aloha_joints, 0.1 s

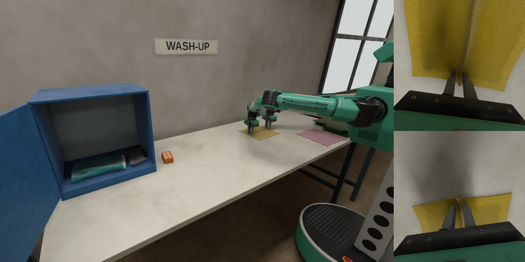R joints 78 -2 -88 49 -101 84 139, 712 59 16, 0 1 -100, -100 -4 0, 18. L joints 95 33 -118 72 -78 66 -52, 709 270 16, 1 0 -100, -100 -3 -1, 17. Torso joints 588. Base. Camera -249 1349 607, 79 -48 -38, -52 -85 0
[1.656, 0.577, -2.067, 1.264, -1.361, 1.159, -0.912, 0.16, 1.364, -0.030, -1.527, 0.856, -1.757, 1.460, 2.426, 0.16, 0.588, 0.000, 0.000, 0.000]

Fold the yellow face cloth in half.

[1.653, 0.572, -2.069, 1.257, -1.360, 1.165, -0.915, 0.10, 1.362, -0.030, -1.529, 0.855, -1.757, 1.459, 2.425, 0.11, 0.588, 0.000, 0.000, 0.000]
